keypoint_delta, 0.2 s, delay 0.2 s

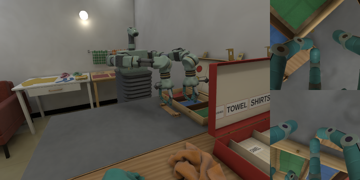R 195 340 707, 12 99 -12, -15 14 98, 26, tips 0 -39 147, 11 6 147, -11 6 147. L 354 339 735, 9 99 -12, 15 -14 -98, 26, tips 0 39 147, 10 -6 147, -10 -6 147. Base. Camera 484, -1 34 94, 100 3 0

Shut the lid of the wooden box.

R508500504497500504498499495t500500500i500500500m501500500 L508501503498500504499499496t500500500i500500500m500500500 B498488477
